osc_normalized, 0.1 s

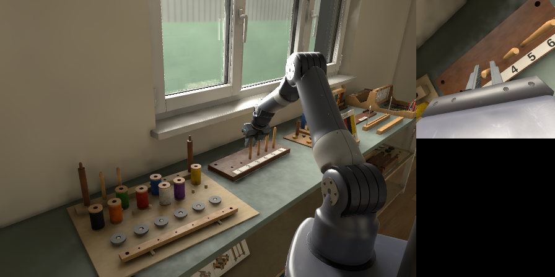R 458 -532 102, 33 -34 -88, -71 -71 0, 22. Base. Camera 120 703 649, 37 -85 -38, -91 -41 1

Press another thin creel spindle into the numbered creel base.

[-0.006, 0.007, 0.021, 0.000, 0.000, 0.000, 0.60, 0.000, 0.000, 0.000]
